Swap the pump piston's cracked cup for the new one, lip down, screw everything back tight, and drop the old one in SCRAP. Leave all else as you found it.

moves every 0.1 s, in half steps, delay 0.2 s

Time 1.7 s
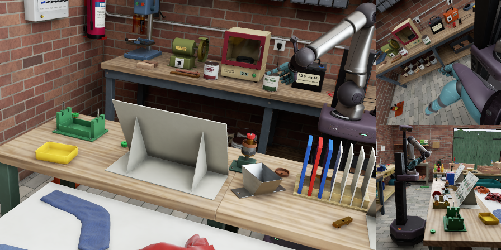C522 R610610701434555550570523567096t515488623i521606624m504606625r487607622l472604602e692534691

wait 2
Ri501500500r500489501l500498501
Ri502500500m501500500r500458494l502476507
Rm502500500r502436467l506446496
Rm502500500r503447447l507438468
Ri501500500r502475452l504460454
hold
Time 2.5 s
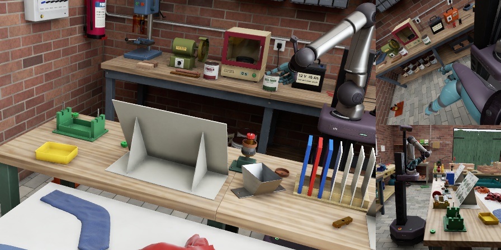C522 R610610701434555550570523567096t515488623i523605624m505606625r488565615l474579609e692534691

Rl501500485
Rr500500498l501500497
Rl501500498 B500497501
B499489505
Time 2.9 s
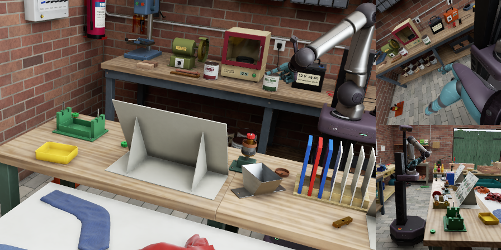C522 R610610701434555550570523567096t515488623i524605624m506606625r490540567l478539564e692534691

Rl500500498 B498478510
Rl500500498 B498467514
R494502505 B498457518
B497449522
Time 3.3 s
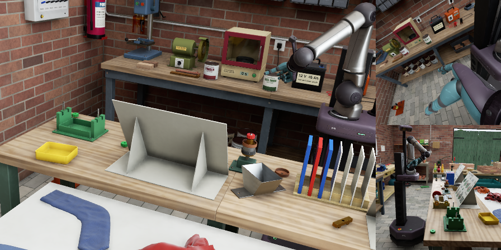C522 R607609702433555550569523568096t515488623i524605624m506606625r490540567l479539562e688534692

B497442525
B497437526
B497434528
B497433529
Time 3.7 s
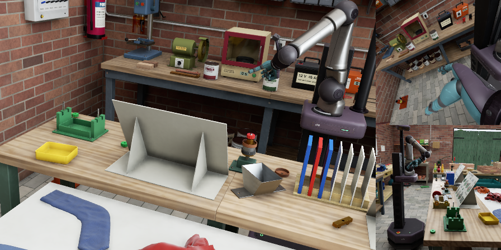C522 R587610704430555545565523573096t515488623i524605624m506606625r490540567l478539560e670534700

B497433529
B497436527
B497440525
B497446523
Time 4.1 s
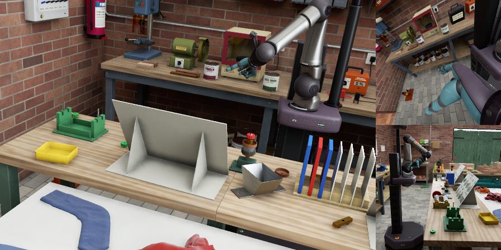C522 R561610706426555539558523578096t515488623i524605624m506606625r490540567l478539560e644534709

B498454520
B498463517
B498473512
B499483507
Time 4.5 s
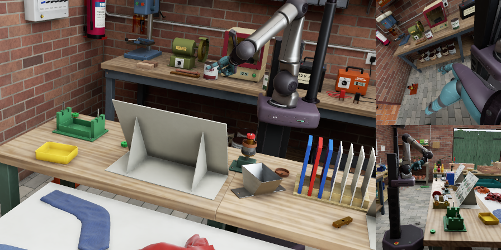C522 R539610706424556534553523582096t515488623i524605624m506606625r490540567l478539560e621534714

B499493503
B498494503
B495486507
B491473512
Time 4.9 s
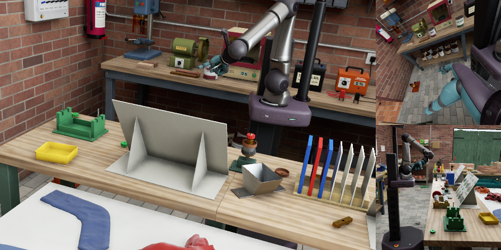C522 R531610705423555532551523583096t515488623i524605624m506606625r490540567l478539560e614534715

B487463517
B485454520
B483448524
B482442526
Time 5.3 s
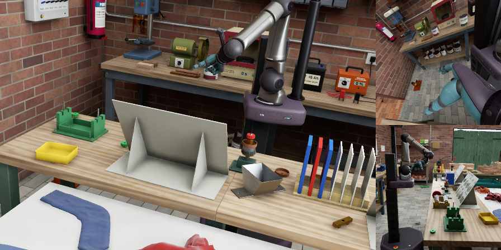C522 R524610706422555529548523585096t515488623i524605624m506606625r490540567l478539560e605534720

B480439528
B480436529
B480436530
B480438529
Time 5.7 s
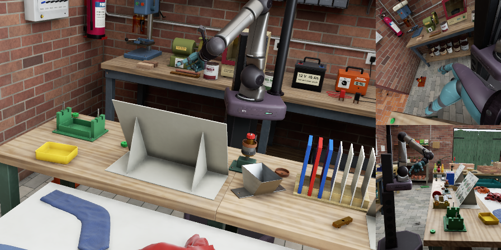C522 R502610709420555523541523588096t515488623i524605624m506606625r490540567l478539560e583534729

B481442527
B483447524
B485453521
B487461518
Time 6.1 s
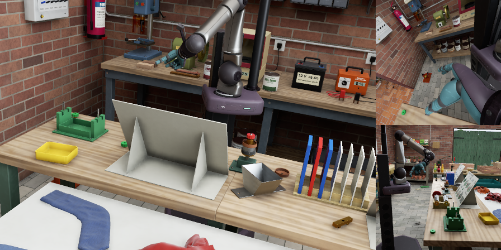C522 R478610711418555516534523591096t515488623i524605624m506606625r490540567l478539560e557534737

B490470514
B493480510
B496490505
hold
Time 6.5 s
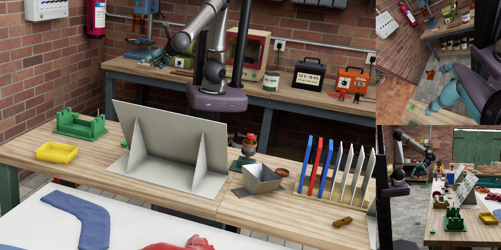C522 R462610710418556512528523593096t515488623i524605624m506606625r490540567l478539560e540534741

hold
hold
hold
hold
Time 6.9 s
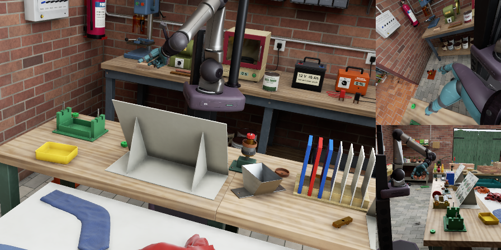C522 R461610710417555511528523593096t515488623i524605624m506606625r490540567l478539560e538534741

hold
R500500500
R501500498497502503500
R502500494494502505500
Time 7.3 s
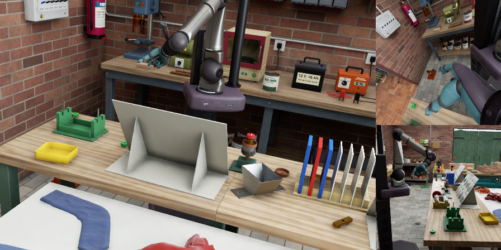C522 R461610710417555511528523593096t515488623i524605624m506606625r490540567l478539560e538534741

R501500490491504508500
R502502488488506511500
R503502484485508514500
R504504480480510517500
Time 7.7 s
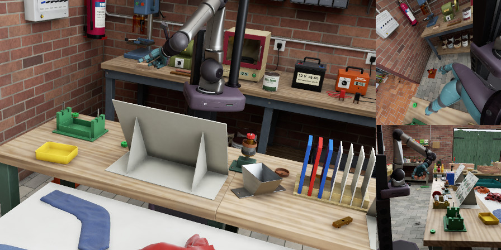C522 R461610709416553510528527592096t515488623i524605624m506606625r490540567l478539560e537534741

R505504477477512520500
R508504475474514521500
R509504471472516523500
R512506468467518525500e502500488
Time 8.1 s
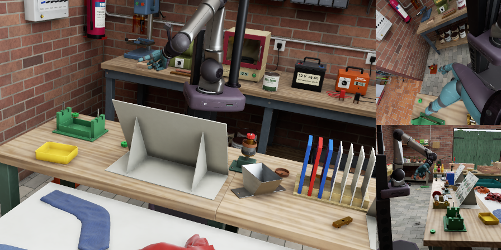C522 R462610705411545510530540586096t515488623i524605624m506606625r490540567l478539560e537534740

R513506466464520526500e504500487
R518508464462522528500
R520508462457524528500
R523512461455526530500
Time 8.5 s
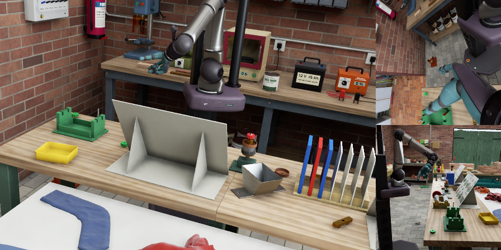C522 R464610700407534512532560573096t515488623i524605624m506606625r490540567l478539560e536534738

R526512458451528528500e504502487
R529514457449530528500e507502483
R534516454445532529500e510502482
R538518453443534528500e510500482
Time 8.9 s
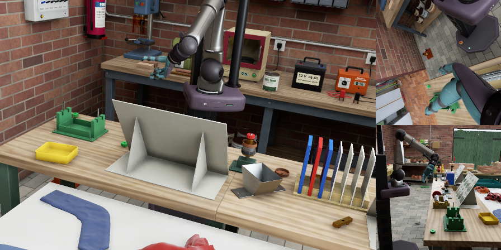C522 R467612693404522520529582549096t515488623i524605624m506606625r490540567l478539560e536535736

R543520451441536527500e510502482
R547520450440538525500e510502482
R552524449436540524500e512502483
R554524448435540521500e516502484
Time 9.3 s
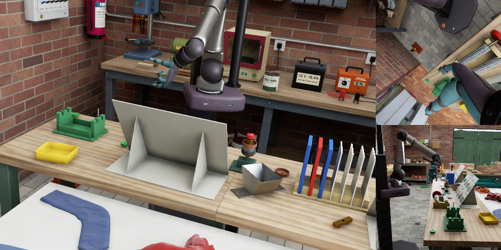C522 R474615685407515533520597513096t515488623i524605624m506606625r490540567l478539560e538535733

R559526445431542518500e518502485
R562526444432544516500e520502483
R567528442431546514500e522502484
R569528440429546511500e524504484
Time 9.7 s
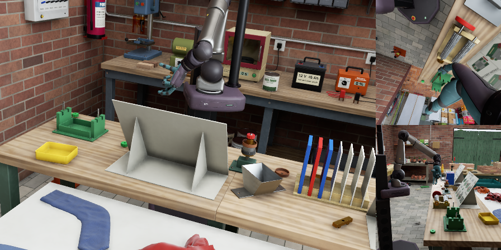C522 R484619676415520549506596472096t515488623i524605624m506606625r490540567l478539560e540535729

R574526440428546509500e526504490
R576524440427546504500e528504490
R578524439428548502500e530502493
R580522439429548498500e530502493
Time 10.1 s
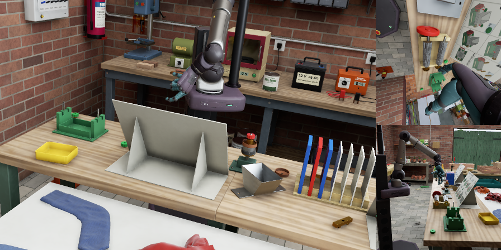C522 R497625666428537558488576436096t515488623i524605624m506606625r490540567l478539560e544536727

R583518438430546495500e531504495
R585516439429546492500e532504498
R584512441430546488500e534504500
R585508443433544485500e533504502
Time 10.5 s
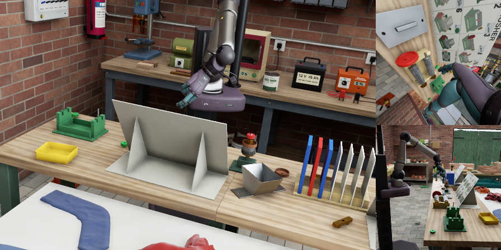C522 R511629655444562555467545417096t515488623i524605624m506606625r490540567l478539560e549537725

R585504445436544484500e532504504
R584502447439542481500e532504506
R583498451440540479500e531504508
R582494455442538477500e530504510
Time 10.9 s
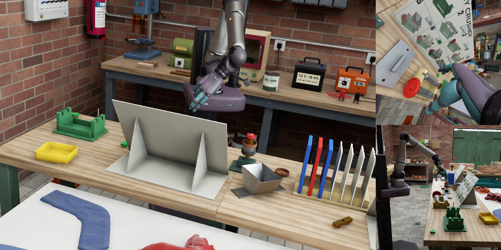C522 R527632644463584539447515416096t515488623i524605624m506606625r490540567l478539560e555537725

R578492458447536477500e528504511
R575490461450536473500e528504511
R572488464452534472500e525504512
R570484470454530473500e525504514
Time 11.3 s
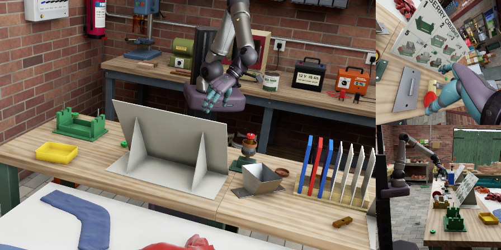C522 R542632635481597514431497428096t515488623i524605624m506606625r490540567l478539560e560538727

R565482473460528475500
R562482478462526475500
R555482480466524475500
R551484485470520476500
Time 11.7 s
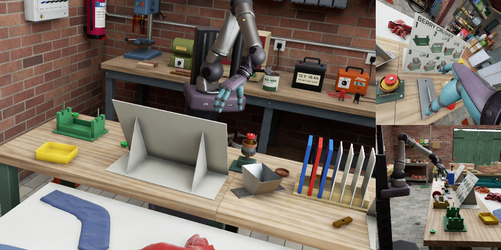C522 R555629629497600491418492443096t515488623i524605624m506606625r490540567l478539560e565539729

R544484487474518477500e517504514
R539486489477516480500
R534486492480514483500
R529486495483512486500
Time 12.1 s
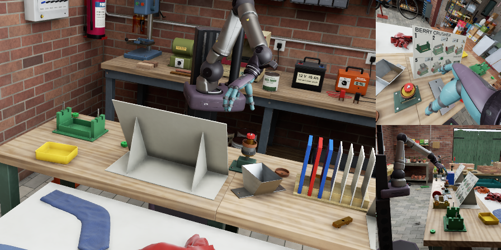C522 R564627625508596473411495455096t515488623i524605624m506606625r490540567l478539560e567539731

R522488497487510488500
R516492497490506491500
R509494499494504494500
hold
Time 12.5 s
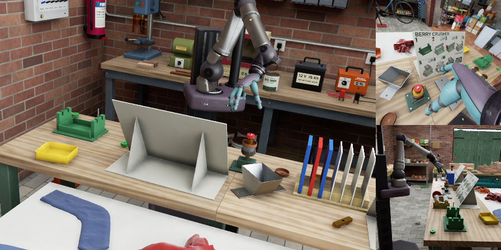C522 R570624623514592463408499462096t515488623i524605624m506606625r490540567l478539560e569539733

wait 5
R497498503
hold
hold
hold
R499506491506510500500t500506501i500491501m500493500
R502516482515518500500t500512501i500485501m500488500
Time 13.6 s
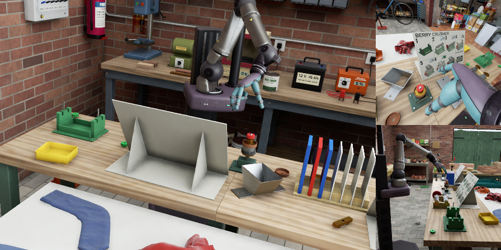C522 R571624623515591461407500463096t515488623i524605624m506606625r490540567l478539560e569539733

R505524470522526503500t500512501i500486501m500488500
R506530466527528502500t500513500i500489500m500488500
R507532464527530502500t500512500i500489500m500488500
R507532464527530502500t500513500i500489500m500488500
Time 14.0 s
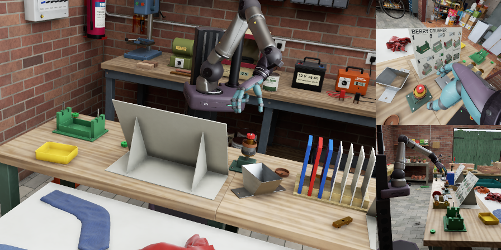C522 R571627620510594468404501473078t515499624i524591626m506595625r490540567l478539560e574542728

R505532466529532503500t500502500i500501500m500496500
R506532466529530503500t501514499i500495499m500494499r500501498l501500498
R505532466529530503500t500503500i500497500m500495500r500500499l501500499
R506532466527528502500t500504500
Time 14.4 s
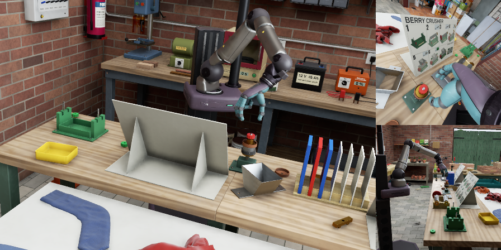C522 R573633614504598482400502492058t515510624i524583626m506583625r490540567l478539560e583552713

R505536472523524501500t500513498i500493499m500492499
R502538480516520501500t500499500i500499500m500499500r500500501
R499540489t500498500i500501500
R499538496
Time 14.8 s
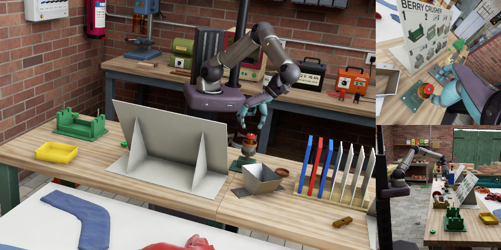C522 R574639609501600497400501508039t515521624i524575625m506576625r490540566l479539559e587564698

R498536499
R497532501m500501500
R497522501
hold
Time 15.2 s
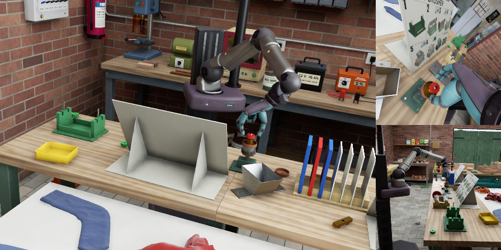C522 R574645608500600500401500512047t515516624i524578625m506578625r490540566l479539559e588569692

hold
hold
Rt500506500i500494500m500494500
Rt500512500i500488500m500488500
Ri500488500m500488500
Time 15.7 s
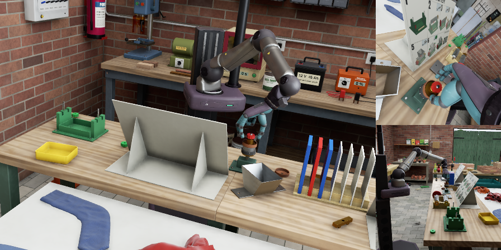C522 R574648608500600499401500512047t515516624i524578625m506578625r490540566l479539559e589570692

Rt500510500i500487500m500488500
Rt500497500i500494500m500495500
Rt500499500i500499500m500499500
Rt501512497i499496498m500496498r500501499l500500499
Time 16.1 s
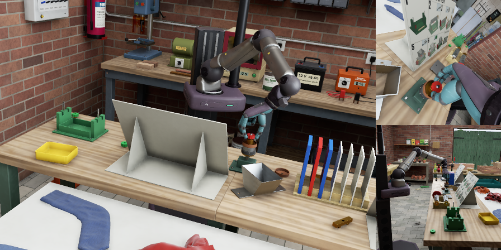C522 R574648608500600499401500512025t515525625i524564626m506565626r490540566l479539559e589570692

Rt502526493i498491497m500491496r500500497l500500498
R497500501500492500500t503533488i498486495m500487494l501500497
R496498501500454500500t503530489i498486495m500486494r500500497
R495498503500410500500t503531488i498484494m499485493r500500497l501501497
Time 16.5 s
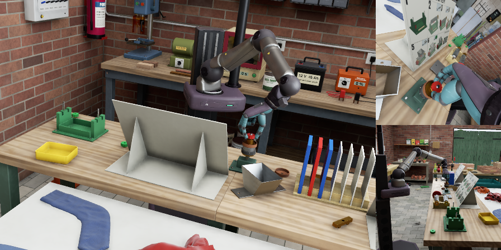C522 R574648608500600499401500511023t515526624i524564625m506565625r490540564l479539558e589570692

R495498503500376500500r500500497
R495498503500364500500i497485495m499485494r500500497l500500498
R495498503500360500500i497485495m500486494r500500497l500500498
R497498503498360499500
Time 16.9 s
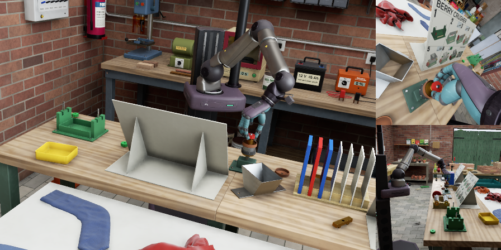C522 R574648608501600500408501461022t516526624i524563625m505563625r490540561l479540555e587562700

R497498503498374499500
R497500503498390499500r500501498l500501498
R495500503498402499500
R495500503498408499500
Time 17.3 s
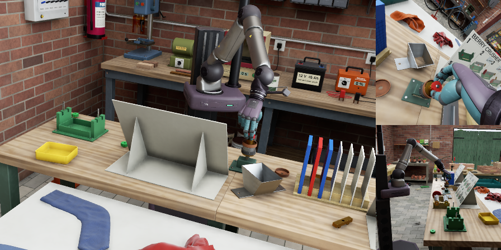C522 R574648608501600501462501408022t518527624i524563625m506563625r490540559l479540553e572548707

R495500503498412499500t499530488r500501499l500501499e370492473
R495500503498414499500e369504469
R495500503500412500500e367516462
R495500503501410498500t499530489r499501499
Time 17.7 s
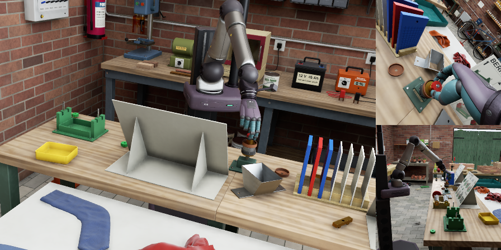C522 R574648608500600501515501401021t517527624i524564625m506563625r490541557l478541551e551544705

R495498503501408498500
R493498502499426496500
R494498500499454496500
R494498500
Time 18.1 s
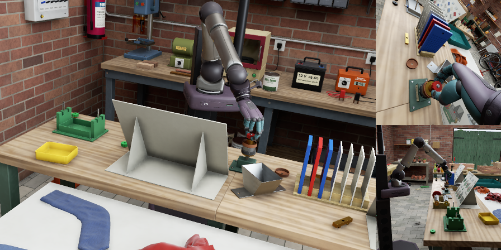C522 R575648608499600501562501422022t516527624i524564626m506564625r490542556l478541551e529548698

hold
hold
hold
R496498499t499521493i498488496m500489496r500501500
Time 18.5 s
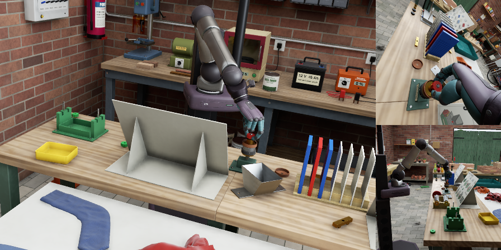C522 R575647608500600500572500431022t516527624i524564626m506564625r490542556l478541551e520552695

R499498497t500506499i499496499m500497499
R502498494t500499500i500501500m500501500r500499500
R504498493t500497500i500504500m500503500r500499500
R507498492t499496500i500507500m500506500
R509498490500500500500t498487499i500517500m500515500r500498503l501498503
R511498491t498488499i500513500r500499506l500498505
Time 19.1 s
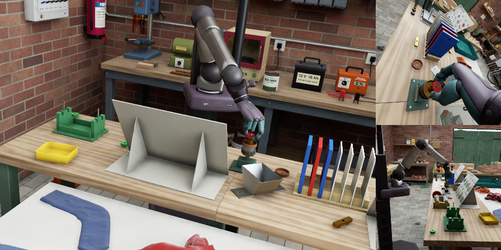C522 R575647607500600500572500431027t517523625i524565626m506565625r490541556l478541551e521553694

R510498488t498490499r500499505l500499504
R504498480t499498500r500500503l500499506
R499498470t500502501r500500502
R503498465t500505501r500500502
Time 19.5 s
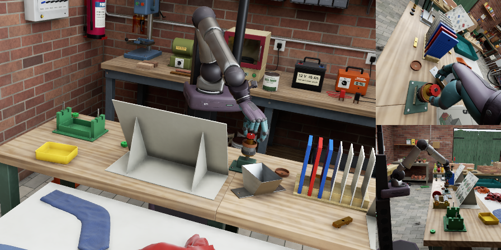C522 R577647605500600500572500431054t515510624i524580626m506579625r490540561l478540555e522553693

R513498466t500507500r500500502
R526496477t501508500r500500502
R537496491t503509500r500500502
R539496508t504509500r500500502
